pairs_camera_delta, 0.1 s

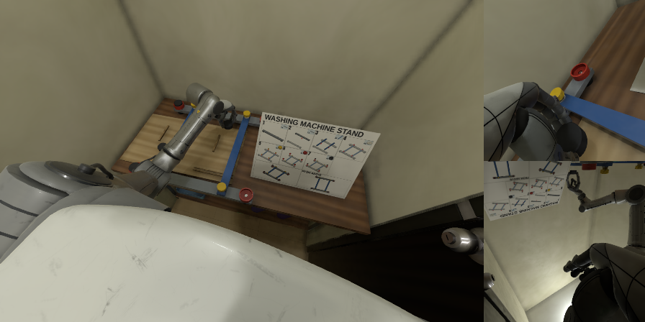R 281 406 368, 49 -67 -55, -60 -72 35, 104, tips 9 -10 133, 25 112 135, 7 113 135, -11 113 131. L -70 -187 833, -1 53 85, -70 60 -38, 38, tips 14 -23 134, 26 -77 136, 7 -77 135, -11 -47 60. Base. Camera 719, 0 -53 -85

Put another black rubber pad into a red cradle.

R: position x=+0 y=+0 z=+0 thumb thumb_x=+0 thumb_y=+0 thumb_z=+0 index index_x=+0 index_y=+0 index_z=+0 middle middle_x=+0 middle_y=+0 middle_z=+0 ring ring_x=+0 ring_y=+0 ring_z=+0 | L: position x=+58 y=-34 z=+8 rotation rx=-0.1 ry=+5.6 rz=+8.0 grip=-15 thumb thumb_x=+2 thumb_y=-30 thumb_z=-9 index index_x=-2 index_y=+15 index_z=-4 middle middle_x=+0 middle_y=+12 middle_z=-4 ring ring_x=+0 ring_y=+1 ring_z=+0 | base forward=+0 left=+0 turn_left=+0.0
